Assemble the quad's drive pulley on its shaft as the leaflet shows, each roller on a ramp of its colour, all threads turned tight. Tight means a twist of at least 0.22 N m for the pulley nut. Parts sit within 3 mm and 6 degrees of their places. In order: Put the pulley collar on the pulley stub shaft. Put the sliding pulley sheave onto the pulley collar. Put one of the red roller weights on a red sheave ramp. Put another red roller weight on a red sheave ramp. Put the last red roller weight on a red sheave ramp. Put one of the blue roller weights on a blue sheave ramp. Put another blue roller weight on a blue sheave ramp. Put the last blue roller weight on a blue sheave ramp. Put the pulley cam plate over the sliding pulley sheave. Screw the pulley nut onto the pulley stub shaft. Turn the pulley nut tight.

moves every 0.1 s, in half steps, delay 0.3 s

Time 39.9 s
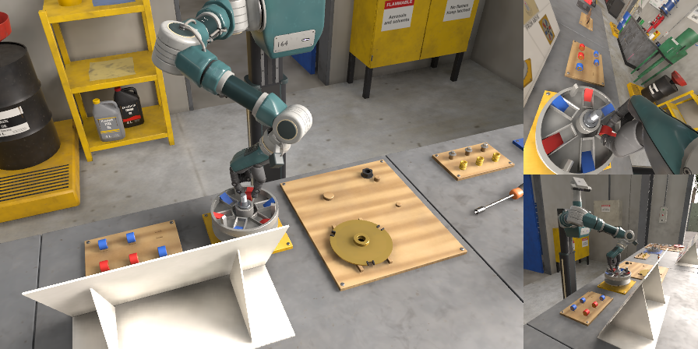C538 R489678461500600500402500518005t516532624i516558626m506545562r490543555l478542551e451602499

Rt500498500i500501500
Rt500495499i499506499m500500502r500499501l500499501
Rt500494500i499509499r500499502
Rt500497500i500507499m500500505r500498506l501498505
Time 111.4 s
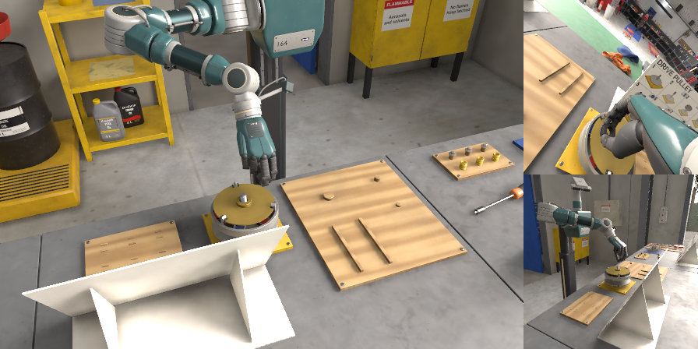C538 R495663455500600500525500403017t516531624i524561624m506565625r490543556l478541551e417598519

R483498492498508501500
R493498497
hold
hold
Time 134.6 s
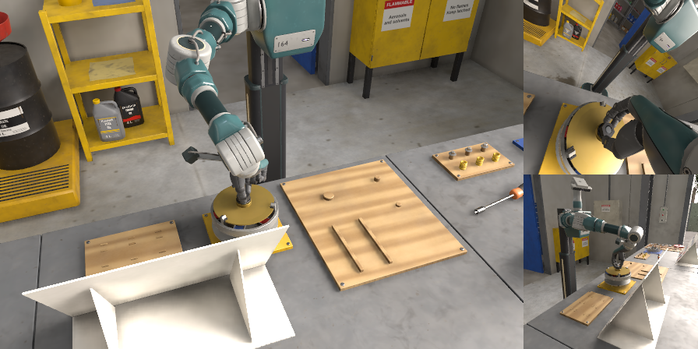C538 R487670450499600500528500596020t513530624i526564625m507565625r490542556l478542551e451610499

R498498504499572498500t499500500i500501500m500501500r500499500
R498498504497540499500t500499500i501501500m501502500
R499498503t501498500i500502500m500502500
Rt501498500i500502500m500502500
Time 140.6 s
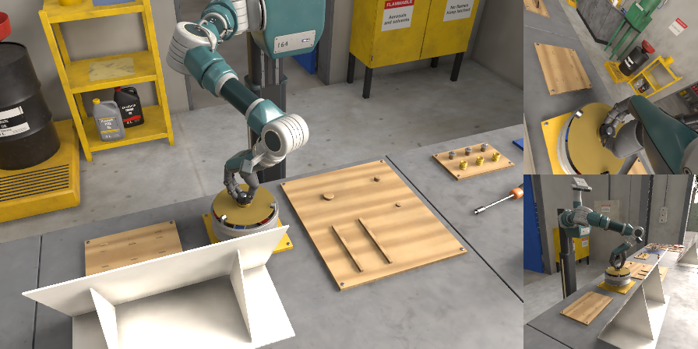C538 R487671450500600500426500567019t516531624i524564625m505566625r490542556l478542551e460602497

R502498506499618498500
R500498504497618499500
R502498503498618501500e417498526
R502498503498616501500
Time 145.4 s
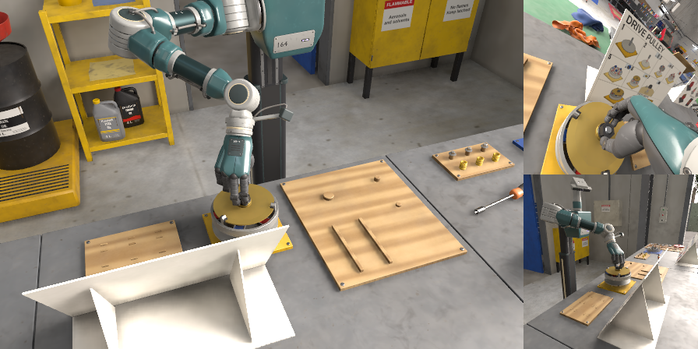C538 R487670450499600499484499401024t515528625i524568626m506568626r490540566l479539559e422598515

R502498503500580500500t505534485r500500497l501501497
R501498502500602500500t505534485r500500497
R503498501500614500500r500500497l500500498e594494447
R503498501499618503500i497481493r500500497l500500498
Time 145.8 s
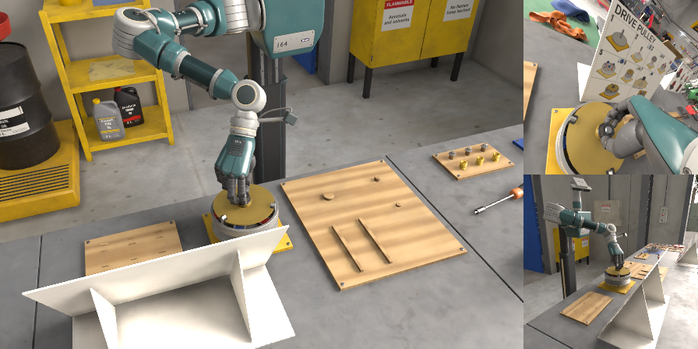C538 R487671450500600500455500411021t514530624i524565625m506566626r490540562l479540556e428597511

R503498501499620503500
R503498501500620500500t508535484r500501497l500501498
R501498502499618498500e571524474
R501498502498618501500e568516480
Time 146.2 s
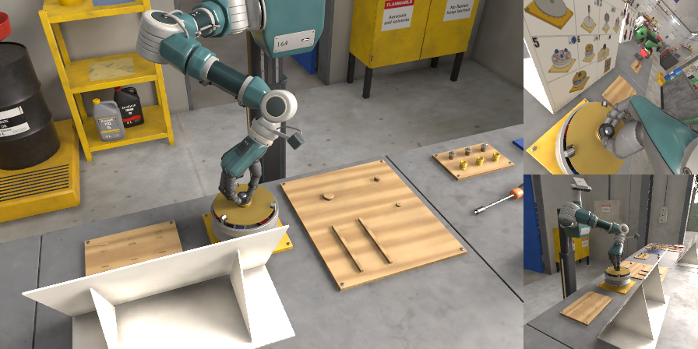C538 R487671450499600500408499461020t513529624i523564625m507566626r490540559l479540553e442597503

R501498502498618501500r500501499l500501499
R501496502497618499500
R501496502499618498500
R501498502499618498500t508534485r499501499
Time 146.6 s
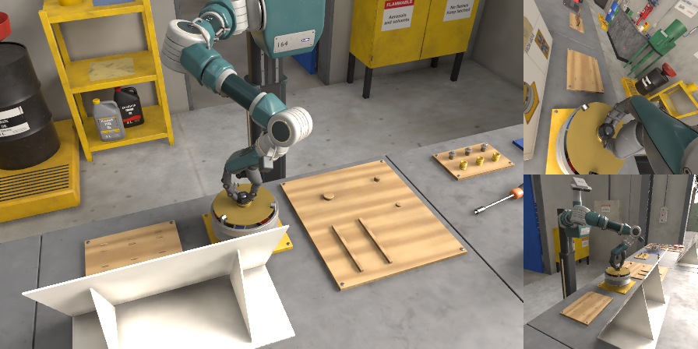C538 R487671450499600500409499541020t513530624i523564625m507566626r490541557l479541552e456601498

R501498502497618499500
R499498503497618499500
R499498503497620499500
R497498502497620499500
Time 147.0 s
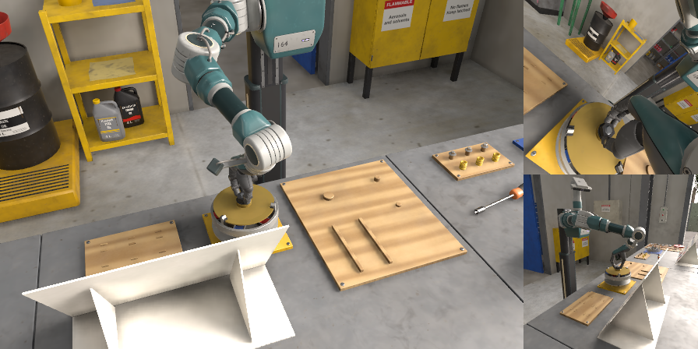C538 R487671450499600500477500597021t515530624i523565626m507566626r490542556l478542551e461608496

R497498502497618499500
R497498502499614498500t504527490i498485495m499485494r500501500
R498498504499596498500t502509498i500495499m500495499r500501500
R498498504499572498500t500499500i500501500m500501500r500499500
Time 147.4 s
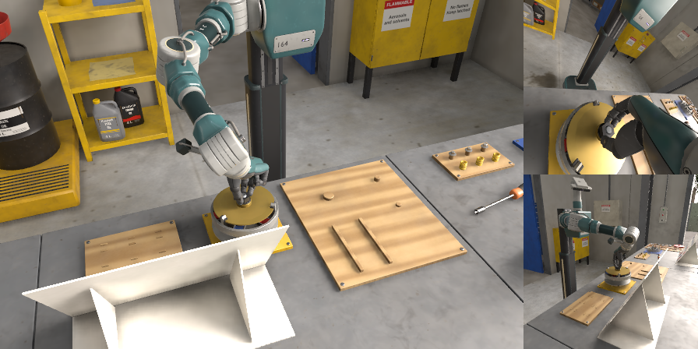C538 R487671450499600500546501589021t515529624i523565625m507566626r490542556l478542551e451610499

R499498503497540499500t501499500m500501500r500499500
R499498503497516499500t502499500i499502500m500502500e488492508
Rt501498500i500502500m500502500
Rt501494500i500506500m500505500r500500501l500499501
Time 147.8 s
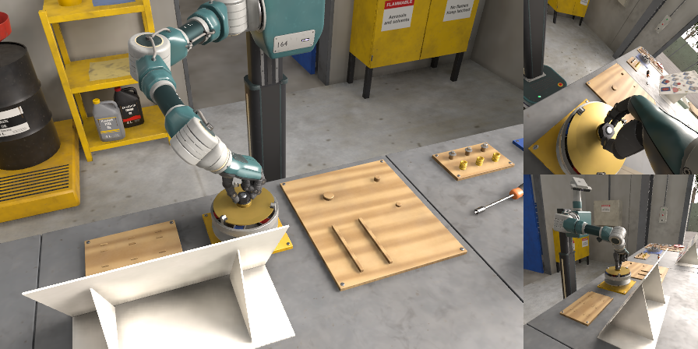C538 R487671450499600501588500547024t514528624i524566626m507567626r490542556l478542551e433610506

Rt500493500i500507500m500506499r500498503l500500503
Ri500504500m500504499r500499506l500499503
Rt500498500m500501500r500499504l501497504
Rm500499500r500500503l501498505
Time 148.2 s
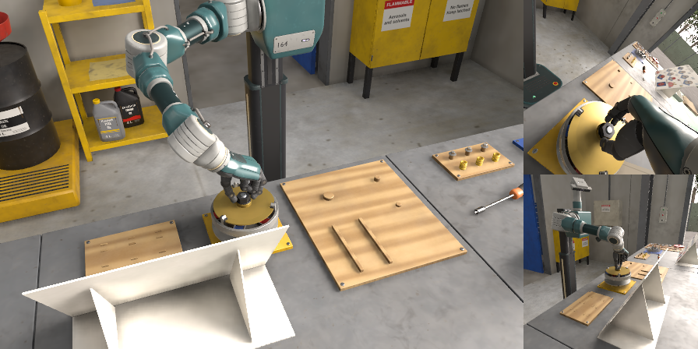C538 R486671450500600500590500544032t515524624i523570626m507571626r490542557l478541552e431609507

Rr500500502l500500503
Rr500500502l500501503
Rr500500502l500500502
R501498502500490500500r500500502
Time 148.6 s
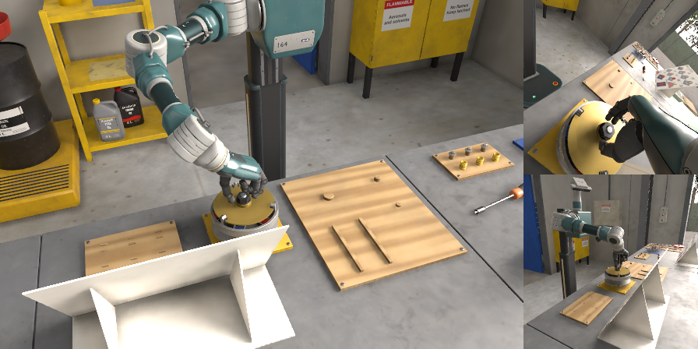C538 R486671450500600500590500544038t515520624i523573626m507573626r490540562l478539557e431609507

R501496502500470500500r500500502
R503498501500442500500
R504498502500414500500r500500501
R504498502501398502500
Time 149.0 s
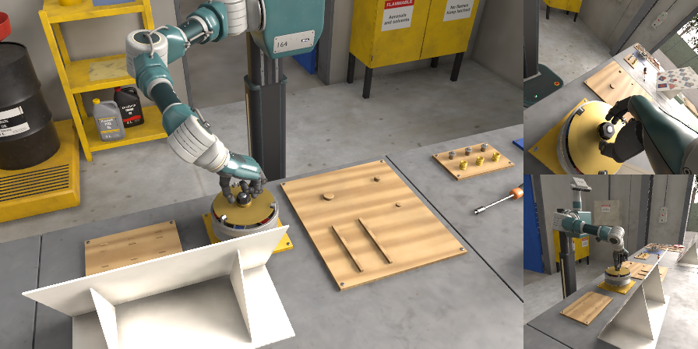C538 R486671450500600500586500552038t515520624i523573626m507573626r490540565l478539559e433609506

R505496504501392502500
R503498505501390502500
R502498506501390502500
R500498504501390502500e560472490
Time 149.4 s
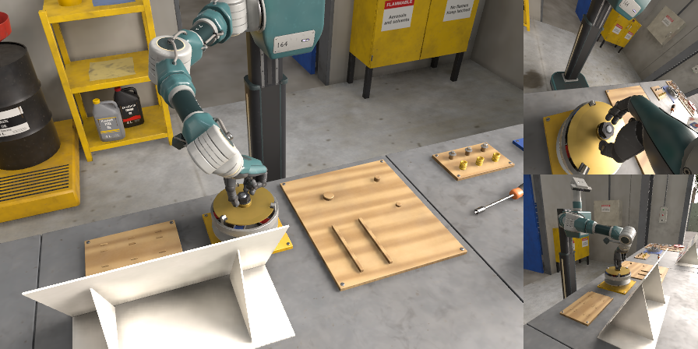C538 R487671450500600500545500589038t515520624i523573626m507573626r490540566l478539559e446610500

R500498504501390502500
R502496503498390501500
R502498503500390500500
R499498503501402502500t500505500i500493500m500495500
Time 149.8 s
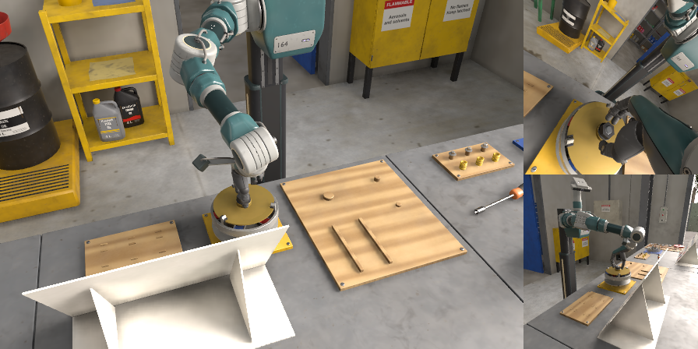C538 R487671450500600500462500593038t515520624i523573626m507573626r490540566l478539559e461606496

R502498503501422502500
R502498503501450502500t500505500i500493500m500494500
R502498503500478500500t500504500i500493500m500494500
Rt500504500i500498499m500494500
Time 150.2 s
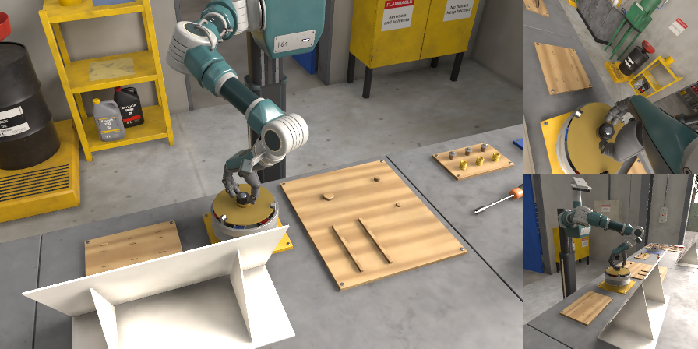C538 R487671450499600500415500553033t515523624i523570626m507571626r490540566l478539559e460601497

Rt500504500m500499500
Rt500507498i499493498m500496498
Rt502520493i498485496m499490495r500501498l501500498
Rt503531487i497479493m499482492r500500497
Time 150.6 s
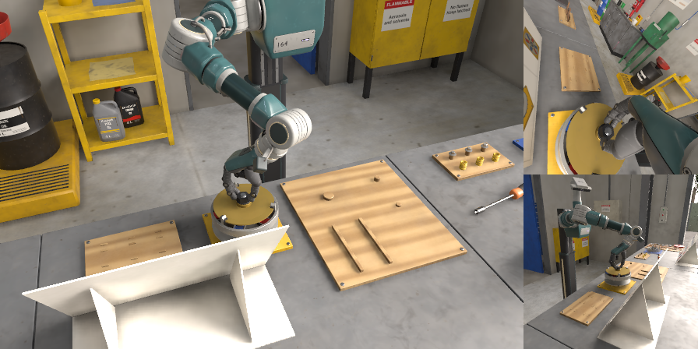C538 R487670450499600500408499539024t515527625i524566626m507566626r490540566l478539559e458600498

Rt504533485i497478492m499481491l501501497
R502498503500508500500t504533486m499482492r500500497
R502498503500524500500r500500497l501500498e516506495
R502498503498546501500i496481493l500500498
R502498503498568501500r500500497l500500498
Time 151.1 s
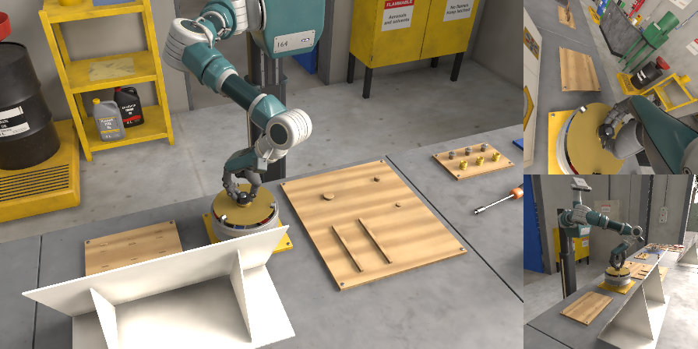C538 R487671450499600500409499541019t515530624i525563625m506565625r490540563l479540556e458600498

R502498503499580498500
R502498503499584498500r500501497l500501498
R502498503499586498500
R503498505498586501500
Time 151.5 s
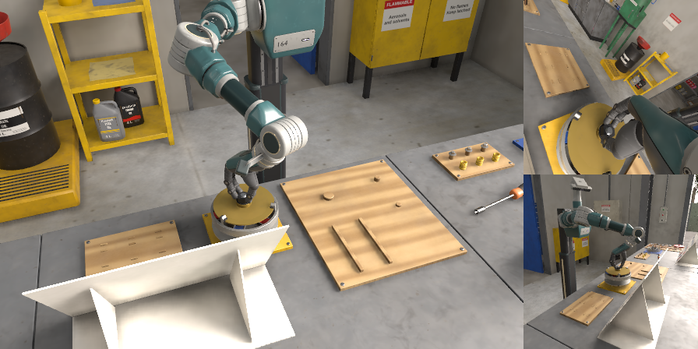C538 R487671450499600500433499574019t515530624i524563626m506565625r490540559l479540554e461603497

R502498503497576499500r500501498l500501498
R504498502499560498500
R504498502499546498500
R505498504499534498500t507532486m499480491r499502499
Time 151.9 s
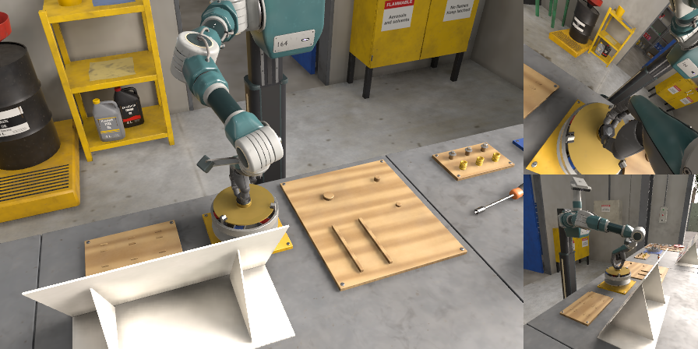C538 R486671450499600500479500598019t515530624i524562625m506565625r490541558l478541553e461607496

R507498503497532499500
R507498503497540499500
R507498503499546498500e477498505
R506498501499550498500
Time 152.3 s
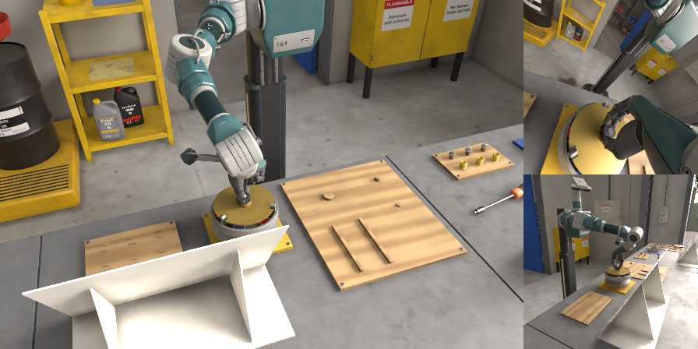C538 R486671450499600500508500600018t512530623i525561625m505566625r490543556l478542551e458609497

R507498500497550499500t511533486i496485494
R507498500497552499500
R509498499497552499500t515532486i496485494m501478490
R509498499497552499500
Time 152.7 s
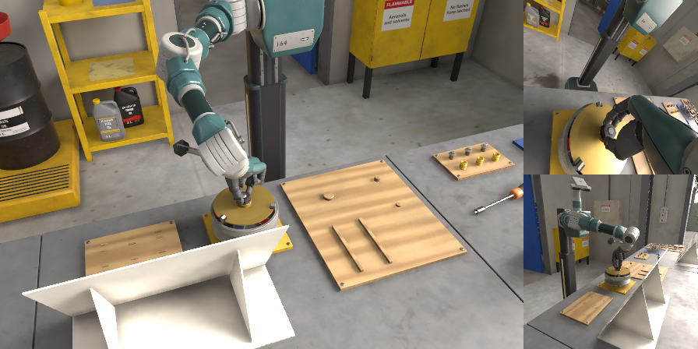C538 R486671450499600501542500591018t508530623i525560625m505567625r490543556l478542551e450608499

R508496497497546499500t518532486m500477490
R510496496496538498500
R510496496496526498500t521533486m499475489
Rt522533485i496486494
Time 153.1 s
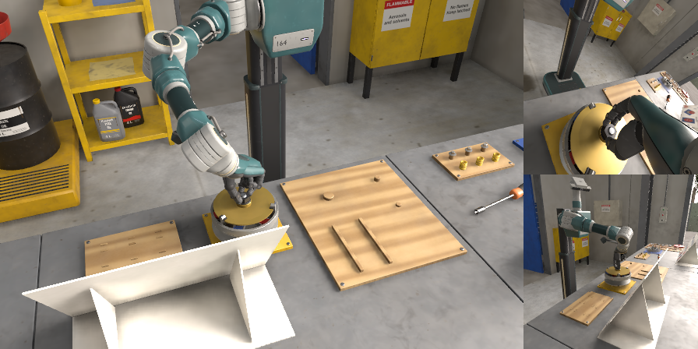C538 R485671451498600501566500575017t505531622i525558625m507569626r490543556l478542551e444608501

R511496495497508499500
R510496496t523533485
Rt523533485i494485493m497475488
Ri493482492
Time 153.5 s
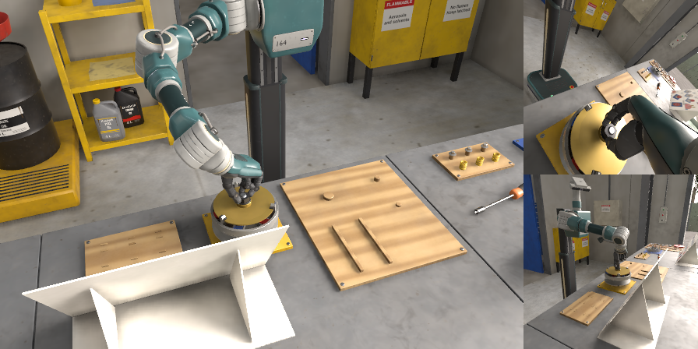C538 R486671451499600501576500565017t506531623i527558625m508569626r490543556l478542551e439608503

Ri494478490m498484492
R497498507i493476490m502490496
hold
hold
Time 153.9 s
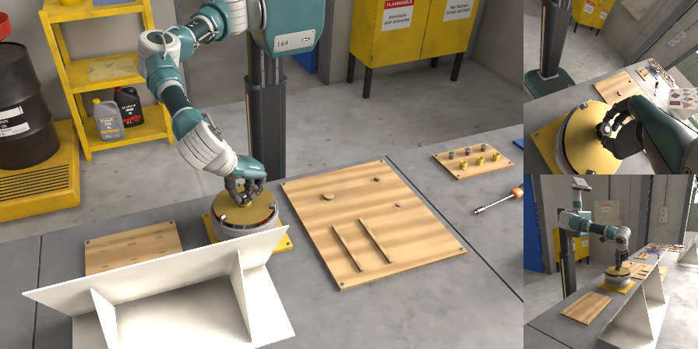C538 R488671449500600500576500565017t514529624i527563626m503559622r490543556l478542551e439608503

R496500505500508500500i499477491
R496500505500516500500
R492500510501520502500
R491500515501518502500t510534484i499474490m500501501
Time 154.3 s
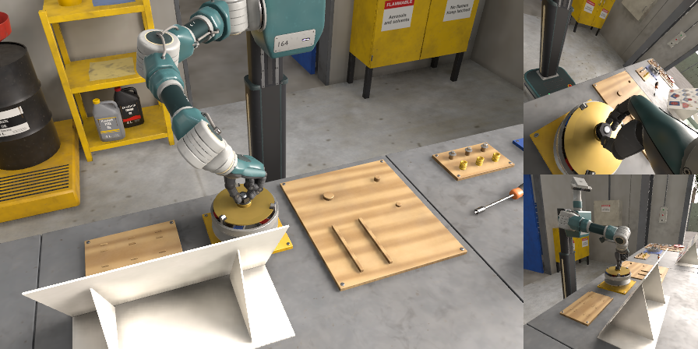C538 R488670449500600499576500565018t516529624i518565626m505559623r490543556l478542551e439607503

R492500514501512502500t510534484i498472489m500506504
R494500516t502532486i497477492m500499500
hold
Ri489481493m500494496
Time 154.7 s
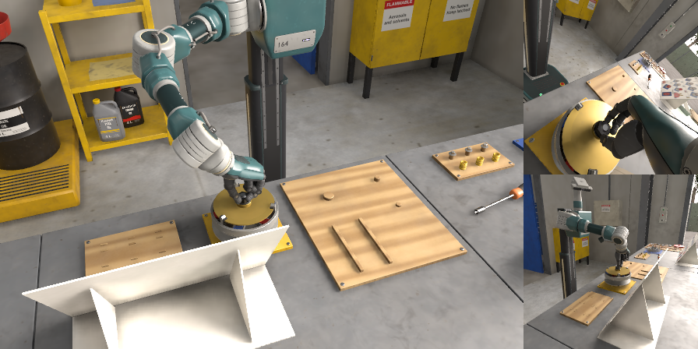C538 R488670448501600499584500555013t517531624i525566626m505551620r490543556l478542551e436607505

Ri492477492
hold
hold
R494498513t504515495i496488496m500497498
Rt501500500i501499500m501500500
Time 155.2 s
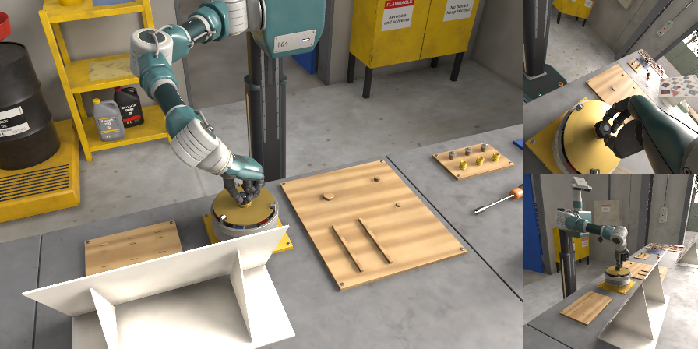C538 R487670448501600499584500554011t511534623i527567627m504554622r490543556l478542551e434607505

Rt500499500i501500500m500501500
Rt501498500i500501500m500502500
Rt501498500i499502500m500503500
R496498512t501498500i500502499m500504500
R496488512t502492501i498506499m500513502r500498504l500499503
R496474512t504485501i497508499m501521503
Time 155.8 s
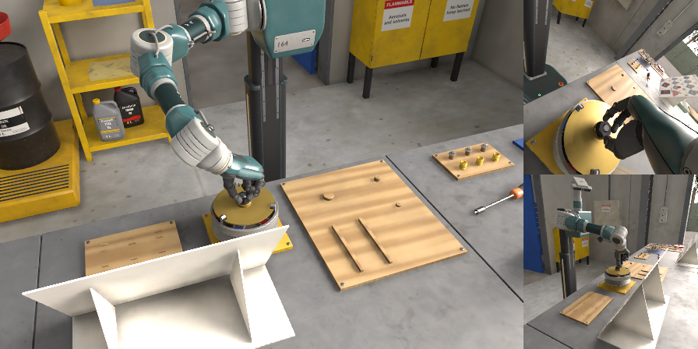C538 R487670449501600499584500554016t511531623i528569627m504556622r490543556l478542551e434607506

R497446514t503489501i497505499m501522502r500498507l501498506
R500420512m503511501r500500504l500499503
R502408529i499499500m502501501r500500504l500500503
R499414555499500503500i499499500m501496501l500500502
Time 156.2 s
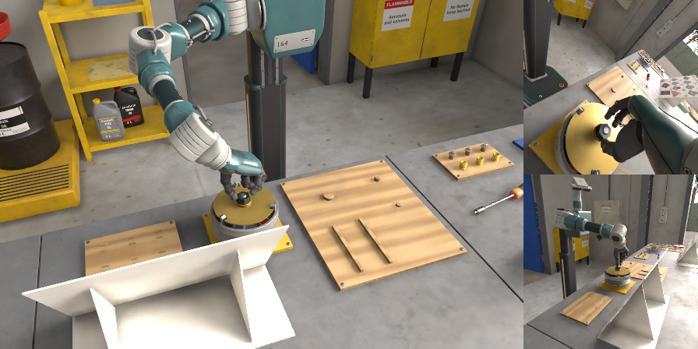C538 R486667450500600500584500554037t514521624i526576626m504572624r490541559l478541554e434606506

R491436584r500500502e439474546
R491460598500500500500r500500502
R492480595l501500501
R495490579r500499501
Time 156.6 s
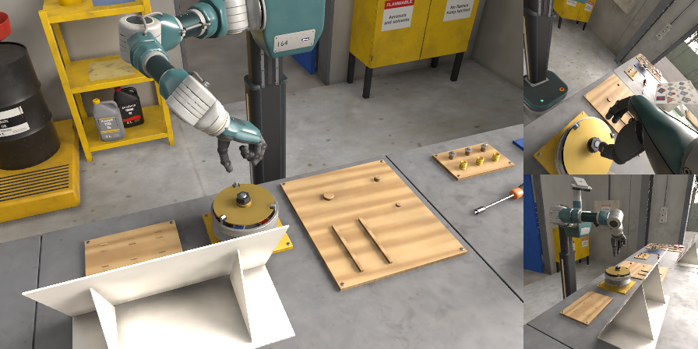C538 R486650457499600499584501554043t514518624i524575626m506576626r490541564l478540558e428600510

R499496555r500499501
R501498535l500499501
R501498516
R500498507
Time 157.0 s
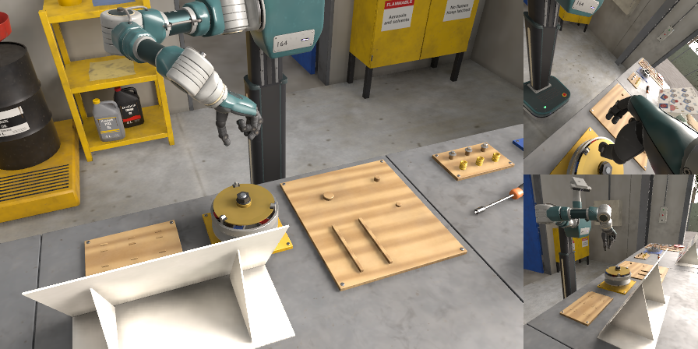C538 R484646474499600499584501554042t514518624i524575625m506575626r490541566l479540559e416600520

hold
hold
hold
hold
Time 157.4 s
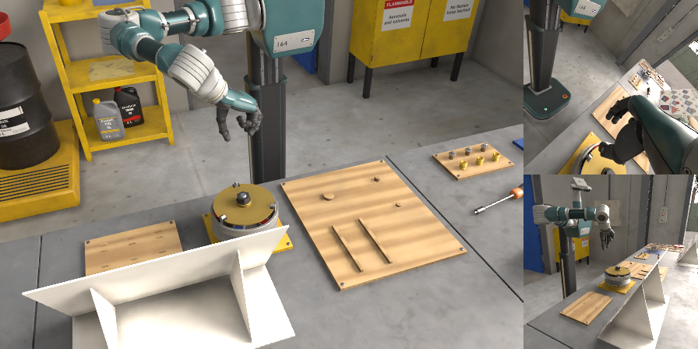C538 R484646477500600500584501554042t514518624i524575625m506575626r490540566l478539560e414600522

hold
hold
hold
hold
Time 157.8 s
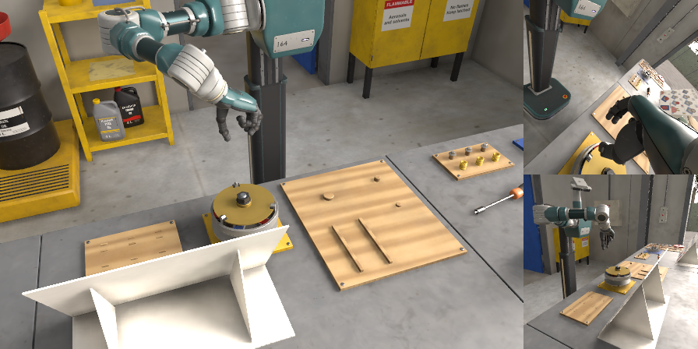C538 R484646477500600500584501554042t514518624i524575625m506575626r490540566l478539560e414600522

hold
hold
hold
hold
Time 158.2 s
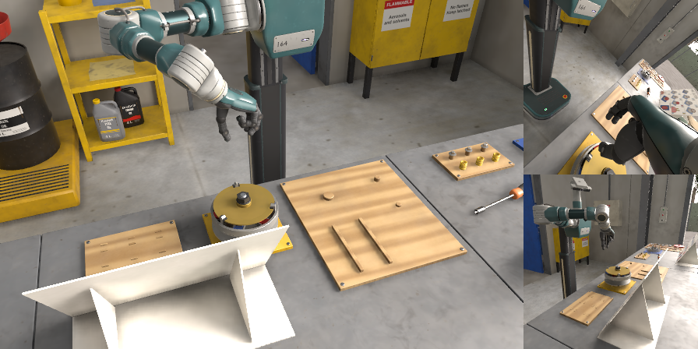C538 R484646477500600500584501554042t514518624i524575625m506575626r490540566l478539560e414600522

done
